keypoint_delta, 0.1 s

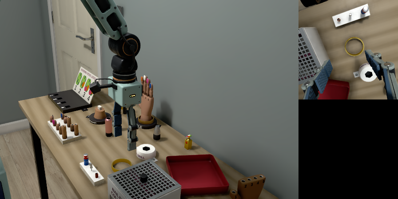R -60 450 743, 0 100 -1, -53 1 85, 80. Base. Camera 575, 1 40 92, 100 -3 0

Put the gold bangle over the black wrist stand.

R491539514500500501501499501
